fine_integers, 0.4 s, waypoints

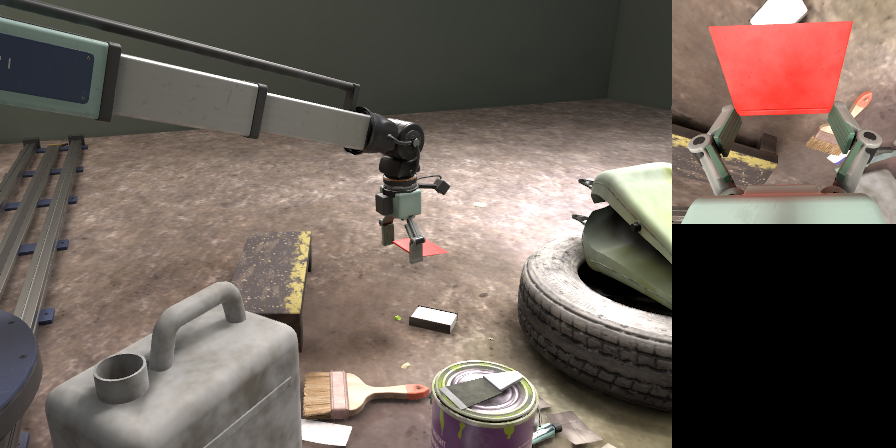R 841 249 188, 5 0 -100, 12 -99 0, 91. Base. Camera 367 -746 654, 30 89 -35, 95 -33 -1
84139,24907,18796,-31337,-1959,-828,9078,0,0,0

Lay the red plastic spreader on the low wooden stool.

72098,36826,16903,-31281,-1945,-971,8897,-1,10,0
